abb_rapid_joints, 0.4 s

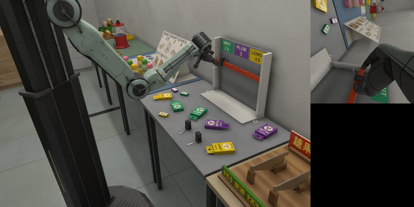R joints -45 26 94 45 -80 -106, 445 577 243, 44 61 -66, -81 59 2, 29, tips 19 23 149, 19 89 150, 8 53 88, -14 49 80. Torso joints 720. Base. Camera 808 -652 715, -46 75 -48, 88 47 -10
MoveAbsJ [-45.2,26.3,94.2,44.5,-80.4,-106.2], vmax, fine, tool0;
g_MoveTo 28.8;
Set_thumb [19.1,23.3,148.7];
Set_index [19.3,89.5,149.6];
Set_middle [8.0,52.9,88.3];
Set_ring [-13.5,48.5,79.5];
Set_torso [719.6];
Set_base [0.0,0.0,0.0];

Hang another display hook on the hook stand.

MoveAbsJ [-35.3,15.7,101.9,52.8,-88.4,-117.0], vmax, fine, tool0;
g_MoveTo 29.0;
Set_thumb [19.2,23.0,148.7];
Set_index [19.0,89.3,149.5];
Set_middle [7.7,52.9,89.4];
Set_ring [-13.5,48.5,78.9];
